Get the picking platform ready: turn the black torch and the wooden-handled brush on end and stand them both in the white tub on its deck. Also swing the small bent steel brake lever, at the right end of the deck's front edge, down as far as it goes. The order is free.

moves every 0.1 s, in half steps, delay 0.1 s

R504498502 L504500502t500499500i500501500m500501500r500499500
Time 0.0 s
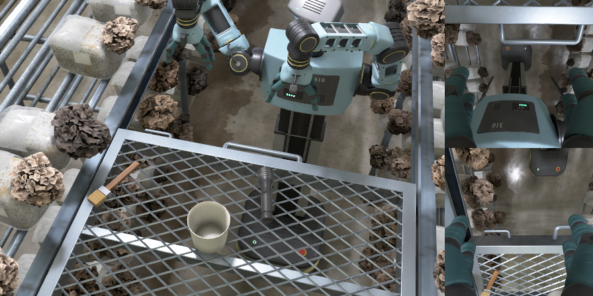C552 R474760541500600500597500477112t519434631i519566631m481566631r481434631e480743607 L548760499500600500403500523112t519566631i519434631m481434631r481566631e615733526

L501504492501500503500t500488500i500512500m500512500r500488500
L498512475500498504500
L491526444502496510500t500489500i500511500m500511500r500489500
L484542410502494516500t500489500i500511500m500511500r500489500
L478556379503490523500t500489500i500511500m500511500r500489500
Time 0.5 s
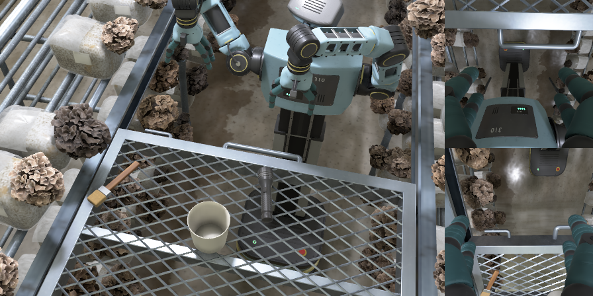C552 R474760541500600500597500477112t519434631i519566631m481566631r481434631e480743607 L547763495497600501402497522090t519553631i519446631m481446631r481554631e615734524

L475566361503488529500t500489500i500511500m500511500r500489500e495542430
L473572349503486534500t500489500i500511500m500511500r500489500e494550428
L472574347501486538500t500489500i500511500m500511500r500489500
L471574346500484539500t500489500i500511500m500511500r500489500
L471576346500482541500t500495500i500510500m500510500r500490500
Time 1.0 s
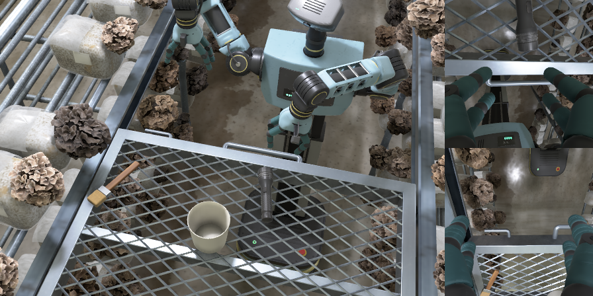C552 R474760540500600500597500477112t519434631i519566631m481566631r481434631e480743607 L541775467478597503404478514056t519535631i519462632m481462632r481538632e613742510

L472576348497482542500t500496500i500505500m500505500r500495500
L475574352496480544500t500498499i500502499m500502499r500498499
L478564373496482540500t500492498i500509498m500509498r500491498
L484550400497484533500t500499500i500502500m500502500r500498500
L491532435496490524500
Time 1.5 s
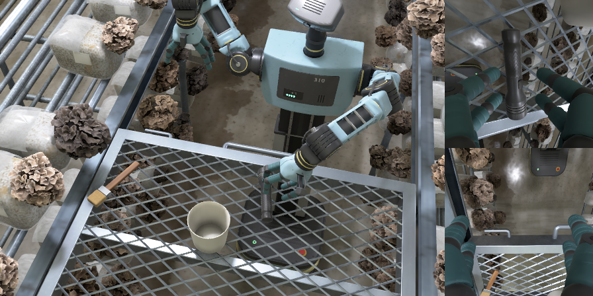C552 R474760540500600500597500477112t519434631i519566631m481566631r481434631e480743607 L534789439453588499412453503038t519526630i519472631m481472631r481528631e610758497

L495516465
hold
L502502496t500501500i500499500m500499500r500501500
hold
hold
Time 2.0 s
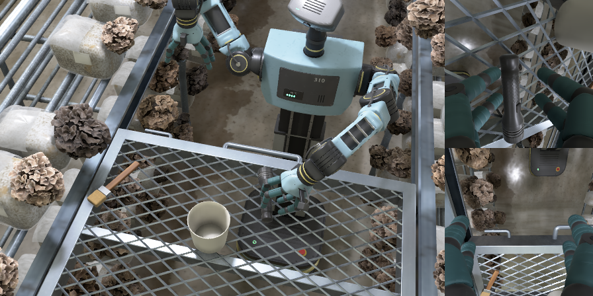C552 R474760541500600500597500477112t519434631i519566631m481566631r481434631e480743607 L533792433446584496416446501042t519529631i519471631m481471631r481529631e609763494

hold
L501508503
L497520503
L491534505
L489544504
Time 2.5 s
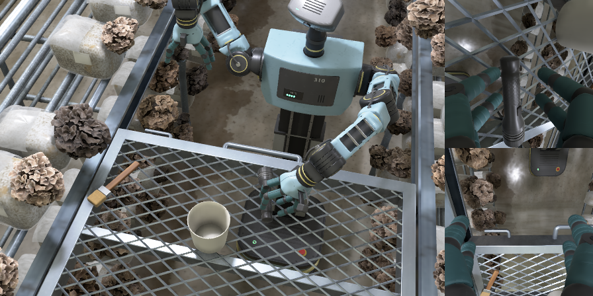C552 R474760541500600500597500477112t519434631i519566631m481566631r481434631e480743607 L532794433446584496416446501042t519529631i519471631m481471631r481529631e610764493

L490542502
L493534501t500499500i500501500m500501500r500499500
L497522503t500492498i500512497m500512497r500488497
L501512503t500495500i500505500m500505500r500495500
L503508503t500496500i500504500m500504500r500496500
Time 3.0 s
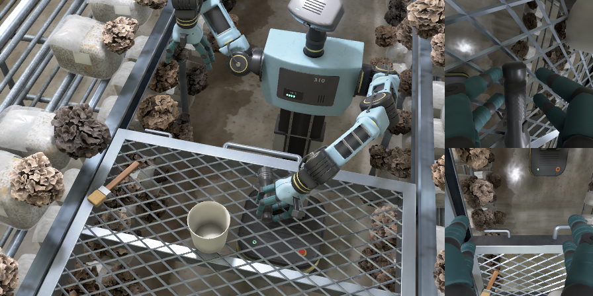C552 R474760541500600500597500477112t519434631i519566631m481566631r481434631e480743607 L530801432446584496416446501033t519525630i519476630m481476630r481524630e610766492

Lt500495499i500508498m500508498r500492498
L505504504t500485495i500523492m500522492r500478492
Lt500480492i500530486m500529486r500470486
Lt500504502i500494502m500496502r500503502
Lt500502501i500498501m500499501r500500501
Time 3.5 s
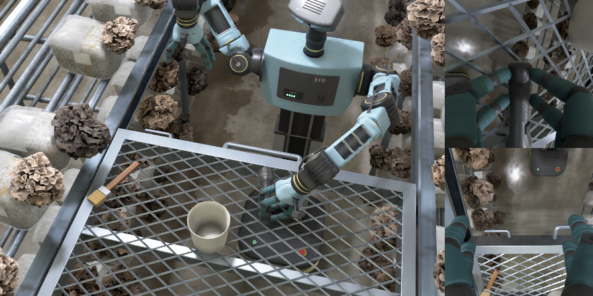C552 R474760541500600500597500477112t519434631i519566631m481566631r481434631e480743607 L530802433445584496416445501019t519519629i519484629m481482629r481520630e611766492

Lt500496499i500507498m500508498r500491497
L501504503t500489496i500517494m500517494r500482493
Lt500489497i500517494m500518494r500481493
Lt500487496i500520492m500521491r500478491
Lt500478490i500532482m500533481r500465481
Lt500472486i500539474m500540473r500458473
Lt500472485m500540473r500457472
hold
Li500539473
hold
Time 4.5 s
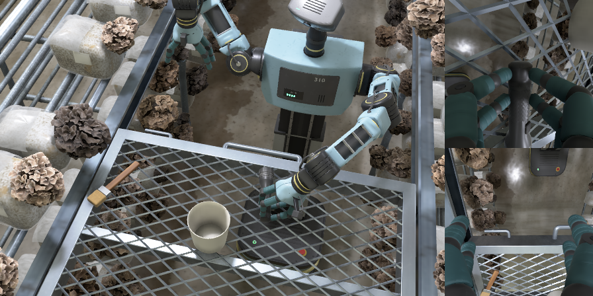C552 R474760541500600500597500477112t519434631i519566631m481566631r481434631e480743607 L530802433445584496416445501017t519518629i519485630m481483630r481519630e611766492

hold
L496486498492502503500
L487464494482504507500e496480509
L475424487463510515500
L463390484447514521500
L457360479434516526500
L452346479427516532500
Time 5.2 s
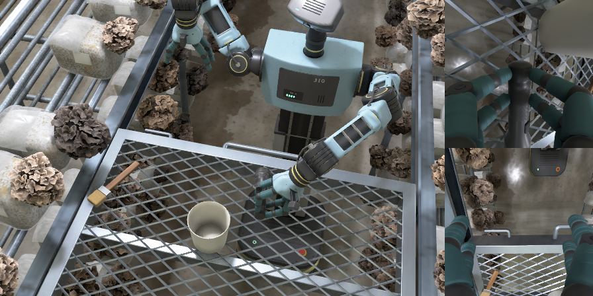C552 R473760540500600500597500477112t519434631i519566631m481566631r481434631e480743607 L525791430439577484421441517017t519518629i519485630m481482630r481519630e611762494

L449342476423514537500
L446344474421512538500
L444352474419510537500
L444362474418506534500
L445376476416500533500
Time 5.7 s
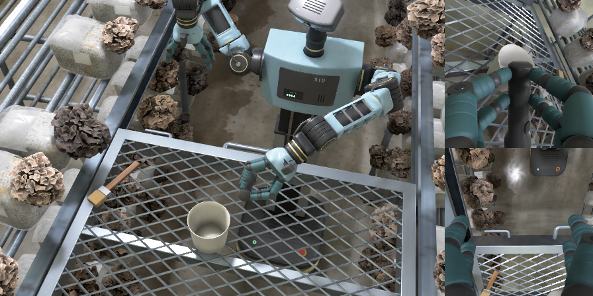C552 R474760541500600500597500477112t519434631i519566631m481566631r481434631e480743607 L514761424422546457437444554017t519518629i519485630m481482630r481519630e612756498

L447392477415496531500
L450416479414492528500
L454438480414490524500
L458466482414490517500
L462490486418492513500i500538474m500541472e445538502
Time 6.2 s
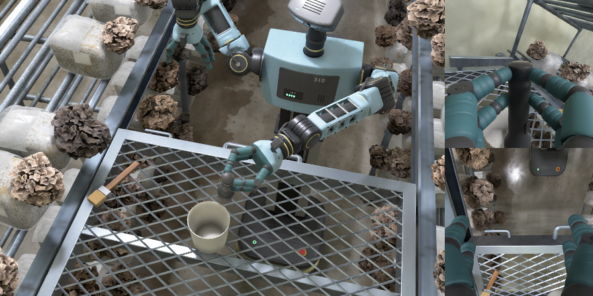C552 R474760541500600500597500477112t519434631i519566631m481566631r481434631e480743607 L503743418420502440442471576017t519518629i519485630m481483630r481519630e606757499

L471506492431494507500e455546494
L480514496448494504500e468548488
L492510499469496502500e481536489
hold
hold
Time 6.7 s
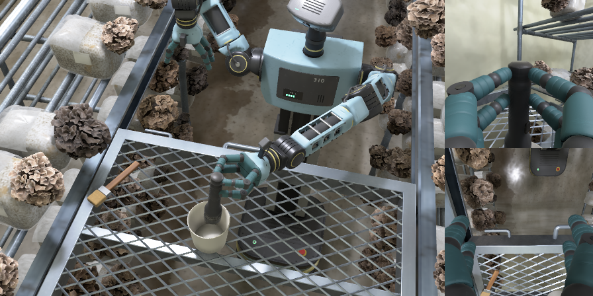C552 R473760540500600500597500477112t519434631i519566631m481566631r481434631e480743607 L498743415422477442440499580017t519518629i519485630m481483630r481519630e599764498

hold
hold
hold
L505500504
hold
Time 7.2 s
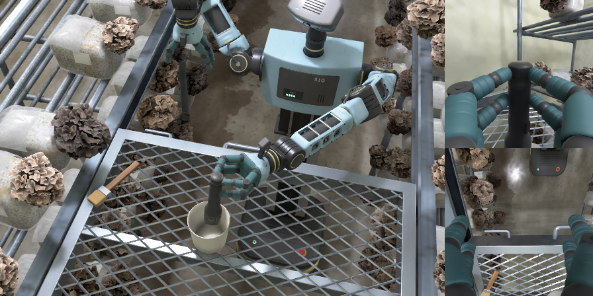C552 R474760541500600500597500477112t519434631i519566631m481566631r481434631e480743607 L498744415422476442440501580017t519518629i519485630m481483630r481519630e598765498

L506504502
L503512503
L499530502503500497500
L494552499509500495500e499526487
L491572496509500493500
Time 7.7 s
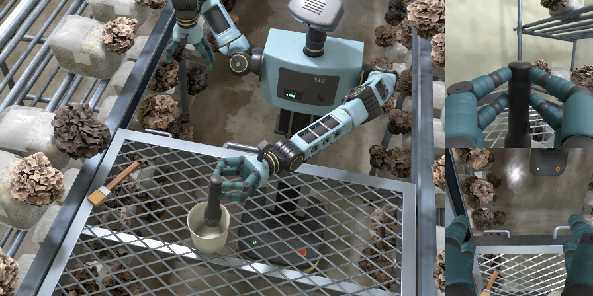C552 R474760541500600500597500477112t519434631i519566631m481566631r481434631e480743607 L497746415422477442440500580017t519518629i519485630m481483630r481519630e598765498

L490588493513500490500
L491596492511500490500
L490598493509500489500
L493588497508500491500
L496570498
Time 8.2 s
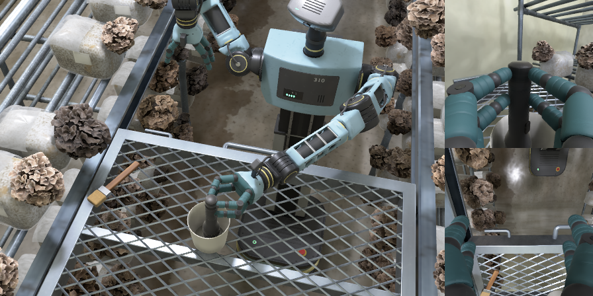C552 R474760541500600500597500477112t519434631i519566631m481566631r481434631e480743607 L494764413421486440440498580017t519518629i519485630m481483630r481519630e598771495

L499550502504500495500
L503534503e501524492
L505520504e503518493
Le502514494
hold
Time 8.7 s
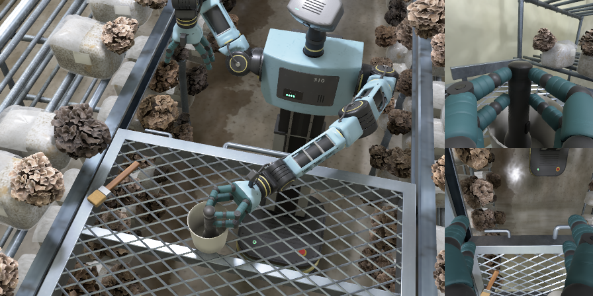C552 R474760541500600500597500477112t519434631i519566631m481566631r481434631e480743607 L493773412421490440440498580017t519518629i519484630m481483630r481519630e597776494

hold
hold
hold
L503498503t500480491i500530483m500533481r500466481
R503500503t500506500i500494500m500494500r500506500 L503496503t500493498i500511496m500512496r500487496
R503504514496504505500t500512500i500488500m500488500r500512500 Lt500501500i500499500m500499500r500501500
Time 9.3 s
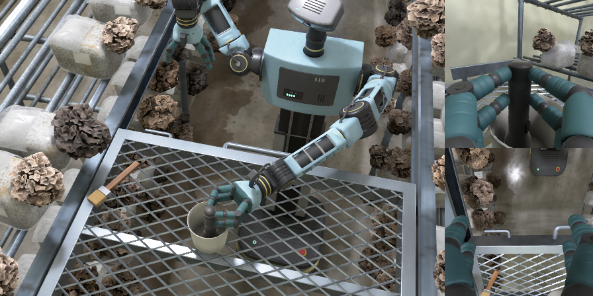C552 R474760541500600500597500477112t519434631i519566631m481566631r481434631e480743607 L494773412421489440440498580018t519518629i519484630m481482630r481519630e597776493

R503508529490510509500t500511500i500489500m500489500r500511500e490528533 L505496504t500503500i500497500m500497500r500503500
R501516553480518515500t500511499i500489499m500489499r500511499e484554563 L509496510t500505500i500496500m500496500r500505500
R499524574473524523500t500511500i500489500m500489500r500511500e489576587 L519496517t500509501i500489500m500491500r500508500
R495532587466530529500t500511500i500489500m500489500r500511500e501594603 L538486527501500498500
R494540591461534531500t500512500i500488500m500488500r500512500 L560468537502500494500t500506501i500491500m500493500r500506500
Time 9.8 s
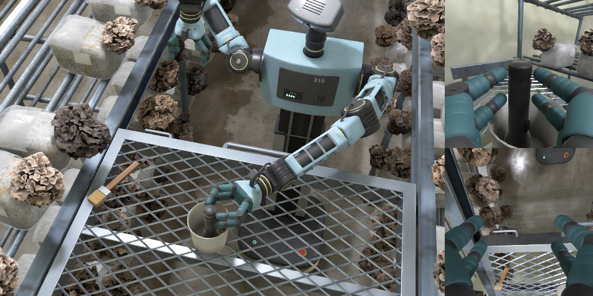C552 R473763548491599490594505467079t519453631i519548631m481548631r481452631e479750616 L494773413421490440440498580034t519526630i519476630m481475630r481526631e599774494

R488546580457534529500t500512500i500489500m500489500r500511500 L586436537509496489500t500512501i500487501m500487501r500512501
R482554562453530528500t500512500i500489500m500489500r500511500 L603408534514494482500i500489501
R468564530449524522500t500512500i500488500m500488500r500512500e499646563 L610382528519492476500r500508500
R455572494447516516500t500512500i500488500m500488500r500512500e477652534 L606372522523492473500
R445576450450506509500t500512500i500488500m500488500r500512500e466634509 L589386516520494474500
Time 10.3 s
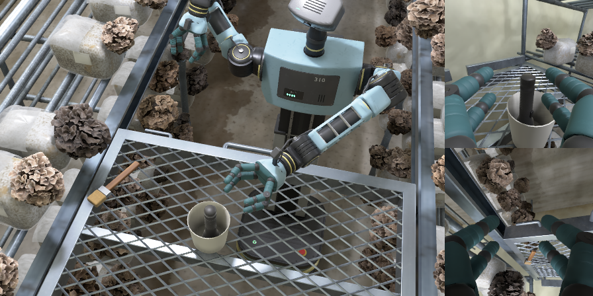C552 R468773560470588464584507447044t519472631i519532631m481532631r481468631e481774635 L511759419422501438438499578060t519539631i519462631m481462631r481538631e612753499

R439576413453496504500t500512500i500487500m500487500r500513500 L568410510515494480500
R441574383458488501500t500506500i500488500m500488500r500512500 L543444506510496487500
R444570367462482503500t500504500i500494500m500494500r500506500 L526470500505498493500
R449568360465478507500t500503499i500496499m500496499r500504499
R454568360467476510500t500510497i500488495m500488495r500512495
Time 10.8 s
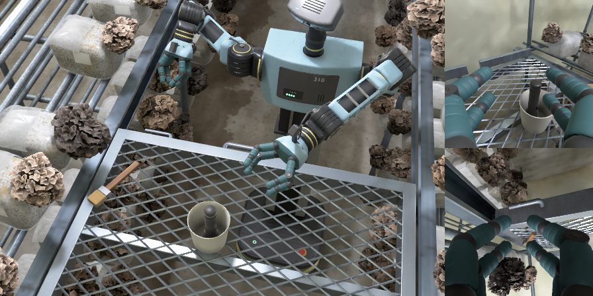C552 R456788541470573439586493450017t519484631i519517632m481517632r481483632e476794635 L521746421425515436435499576062t519539631i519461631m481461631r481539631e618742509

R457568366467476516500t500501500i500498500m500498500r500502500e471514477 Le502500501
R461566379469476521500t500498501
R469556404473480521500
R478544430481486518500
R489526460488492512500i500501500m500501500r500499500
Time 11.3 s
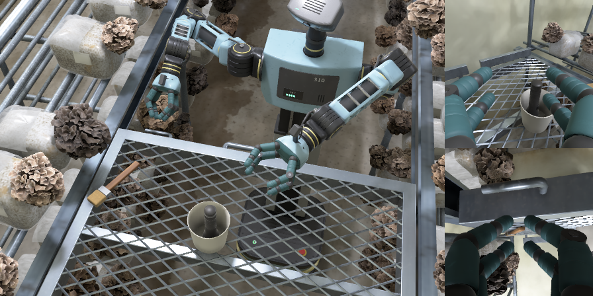C552 R448800516475557422594494465012t519486631i519514631m481514631r481486631e470796631 L521745421425515436435499576062t519539631i519461631m481461631r481539631e618742509

R495514481
hold
L503498503
hold
hold
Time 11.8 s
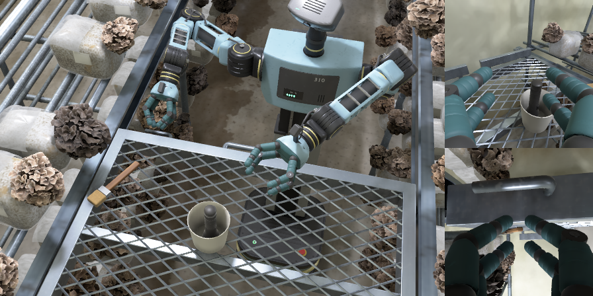C552 R446802512474553419595497468013t519486631i519515631m481515631r481485631e469796630 L521745421425515436435499576062t519539631i519461631m481461631r481539631e618742509

hold
hold
R505496504 L507498503
hold
hold
hold
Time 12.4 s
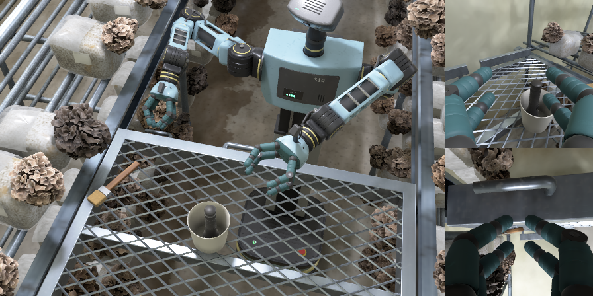C552 R446802512474553419595497468013t519486631i519515631m481515631r481485631e469796630 L521745421425515436435499576062t519539631i519461631m481461631r481539631e618742509

L505498504
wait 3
R501502503495498502500t500505500i500495500m500495500r500505500
R498508506492496503500 L504498502
R492518508485494504500t500505500i500495500m500495500r500505500
R487526510480494507500t500505500i500495500m500495500r500505500
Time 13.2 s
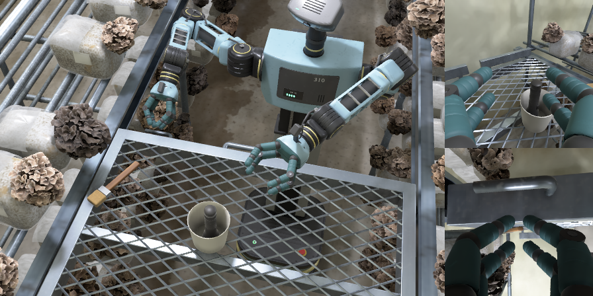C552 R446803512474551418595497469006t519489631i519512631m481512631r481488631e470797630 L522745421425515436435499576062t519539631i519461631m481461631r481539631e619741510

R483532510475492507500t500505500i500495500m500495500r500505500
R480534511475490507500t500504500i500495500m500495500r500505500
R480540511480490507500t500505498i500493497m500494497r500506497
R483544510485490504500t500508496i500488495m500489495r500511495e523532512
R489550506490490502500t500505498i500494497m500494497r500506497
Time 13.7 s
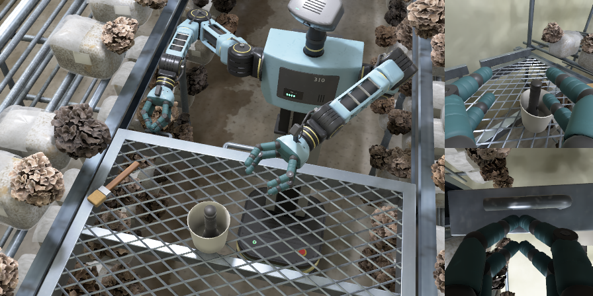C552 R442809514478538410597497475000t519494632i519507632m481507631r481493631e477801635 L522745421425515436435499576062t519539631i519461631m481461631r481539631e618742509

R494554504497490501500t500509496i500487494m500488494r500512494
R499566502503488499500t501519489i500470481m500472482r500528482
R504570502504486500500t500529480i500459466m500460467r500540467
R511572500504486500500t500529479i500459464m500460465r500540465
R520568498504486500500e505526498
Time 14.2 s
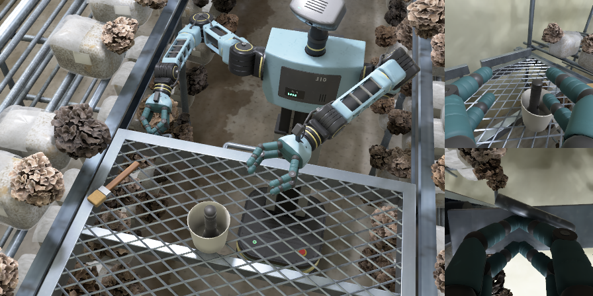C552 R442817514484534407598497482000t519496631i519505631m481505630r481495630e478806636 L523745421425515436435499576062t519539631i519461631m481461631r481539631e618741509

R535562495504486500500i500461465e505522498
R545554491503486499500e502504501
R556542487503488499500t500530478e498484504
R559532484t500529478i500463466m500461465r500539465 L511500496
R556522485t500525483i500469474m500467473r500533473
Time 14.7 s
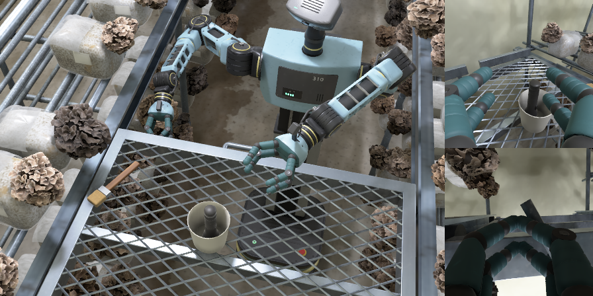C552 R445828515492535407599497490000t518494631i519503629m481505630r481495630e480808636 L521745422425515436435499576062t519539631i519461631m481461631r481539631e619742509

R548514486t500520488i500477483m500474481r500526481
R540510487t500513493i500485490m500485490r500519488
Rt500507496i500495496m500497497r500512494
Rt500502499i500503501m500507503r500505498
Ri500505501m500509504
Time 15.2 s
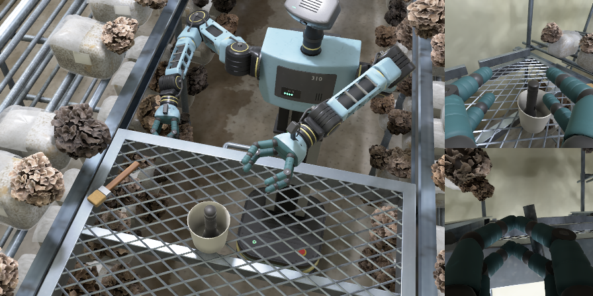C552 R450831514493535407600496491000t518491631i519501628m481497625r481489632e480804637 L520745422425515436435500576062t519539631i519461631m481461631r481539631e619742509

R523500486502498501500r500507497
Rt500504498m500510504r500507497
R521500487i500506502r500507497
R511498490t500504499m500511505
R499492493501502503500t500504499i500507502m500512505r500507497e494496498 L512502492
R481478498497506501500t500503499e496494498
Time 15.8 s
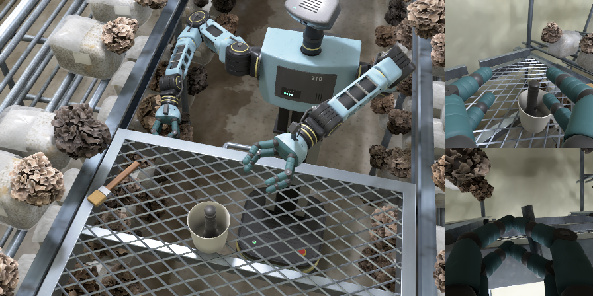C552 R450831514494535407600496492000t518489631i519501626m481496623r481487632e480805637 L521745422425515436435500576062t519539631i519461631m481461631r481539631e619742509

R463462504493512497500i500506502m500511505r500506498e500496500
R457444508487518484500t500496500i500510502m500515505r500499499
R457430514481524468500t500485501i500518503m500521504r500487501 L500500500
R469420517479528452500t500479501i500522502m500523502r500479501 L495498507
R487414514481528442500m500517501
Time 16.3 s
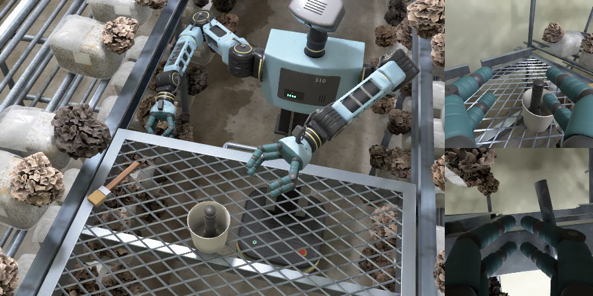C552 R445823514489531406598489485011t518486631i519513629m481513629r481487631e480804637 L523745420425515436435499576062t519539631i519461631m481461631r481539631e619742509

R514410502490524443500t500493500r500491500e499412502 L501496509
R538410488498518449500i500503500m500503500 L507498503
R555412469506512461500t500501500m500500501r500500499 L512500498
R558418457513508471500i500499501r500501500
R551424448521506483500r500501500e478376451
